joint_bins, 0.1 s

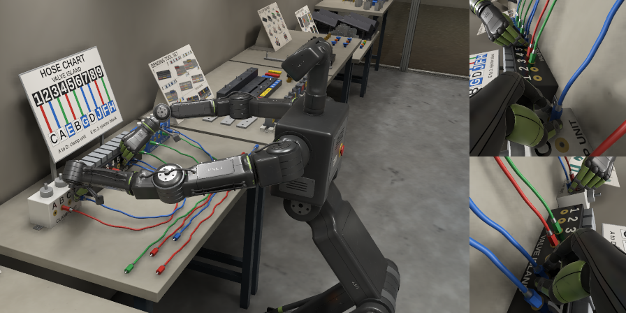R joints 80 13 -85 44 110 -42 -83, 697 -28 902, 53 2 -85, 1 100 3, 1, tips 17 35 124, 17 57 125, 7 45 63, -10 43 56, -22 42 51. L joints 74 28 -60 28 114 -67 -123, 698 262 904, 59 -11 -80, 12 99 -5, 1, tips 21 -34 124, 17 -56 126, 7 -45 63, -10 -43 56, -22 -42 51. Torso joints 394. Base. Camera -299 1544 1804, 31 -85 -43, -93 -36 5

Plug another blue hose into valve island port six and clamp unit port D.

128 129 127 131 127 129 130 0 128 128 128 128 128 128 128 128 128 128 128 128 128 128 128 126 132 128 137 127 130 132 0 128 128 128 128 128 128 128 128 128 128 128 128 128 128 128 128 128 128 128
